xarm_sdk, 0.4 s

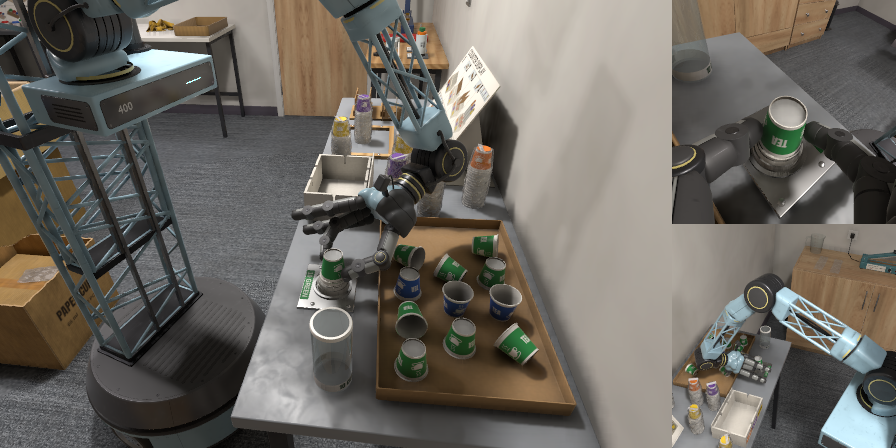R 660 -92 903, -43 -77 -47, -90 42 13, 38, tips 0 -32 176, 30 120 161, 0 28 178, -30 120 161. Base. Camera 896 -613 1387, -34 74 -58, 91 41 -2
arm.set_servo_cartesian([659.8, -91.5, 902.6, 164.1, -61.1, -101.0])
arm.set_gripper_position(210)
arm.move_thumb(0.0, -32.4, 175.8)
arm.move_index(30.3, 120.3, 161.0)
arm.move_middle(0.0, 28.5, 178.2)
arm.move_ring(-30.3, 120.3, 161.0)
base.move(0.0, 0.0, 0.0)

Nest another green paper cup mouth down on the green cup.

arm.set_servo_cartesian([659.6, -91.6, 901.2, 164.2, -60.9, -101.0])
arm.set_gripper_position(243)
arm.move_thumb(0.0, -36.4, 175.9)
arm.move_index(30.3, 120.1, 161.2)
arm.move_middle(0.0, 32.2, 178.2)
arm.move_ring(-30.3, 120.1, 161.3)
base.move(-0.1, 0.0, 0.0)
